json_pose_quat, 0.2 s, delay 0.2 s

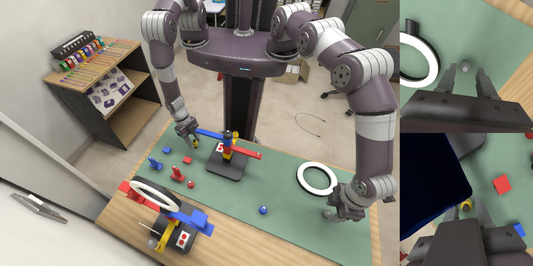R 380 -82 47, 9 30 -95, 95 -32 -2, 38. L 483 492 61, 0 1 -100, 98 19 0, 44. Base. Camera 809 227 765, -53 -33 -78, -41 90 -11
{"right": {"position": [0.380, -0.082, 0.047], "rotation": [0.098, -0.803, -0.575, -0.123], "gripper": 0.038}, "left": {"position": [0.483, 0.492, 0.061], "rotation": [0.001, -0.635, -0.773, -0.003], "gripper": 0.044}, "base": [0.000, 0.000, 0.000]}

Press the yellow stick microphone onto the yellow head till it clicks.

{"right": {"position": [0.381, -0.082, 0.040], "rotation": [0.094, -0.803, -0.575, -0.125], "gripper": 0.000}}
